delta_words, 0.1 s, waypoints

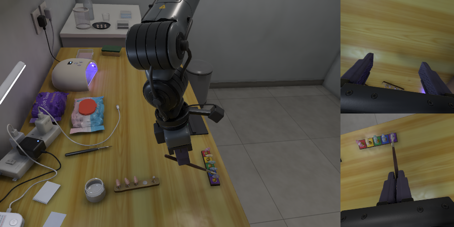R 60 429 365, 25 97 3, 11 0 -99, 7. L 71 425 52, -12 99 -2, 16 0 -99, 94. Base. Camera 540, 4 63 78, 100 -7 0

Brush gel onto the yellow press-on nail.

R left 2 down 3 near 1 close 1 L near 1 B500500500
